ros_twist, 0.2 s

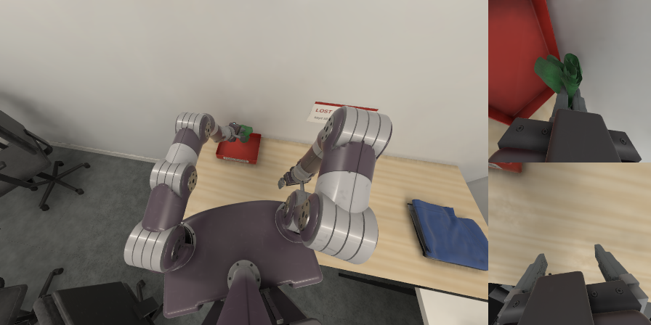R 241 -280 944, 10 -1 -100, -2 -100 1, 94. L 615 -113 919, 50 -60 -62, 41 -47 78, 12. Base. Camera 7 -14 1665, 47 -9 -88, -18 -98 0

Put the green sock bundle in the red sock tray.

right_twist: {linear: {x: 0.000, y: 0.000, z: 0.000}, angular: {x: 0.00, y: 0.00, z: 0.00}}
right_gripper: {position: 0.094}
left_twist: {linear: {x: 0.016, y: -0.018, z: -0.074}, angular: {x: 0.00, y: -0.01, z: -0.24}}
left_gripper: {position: 0.007}
cmd_vel: {linear: {x: 0.000, y: 0.000}, angular: {z: 0.00}}
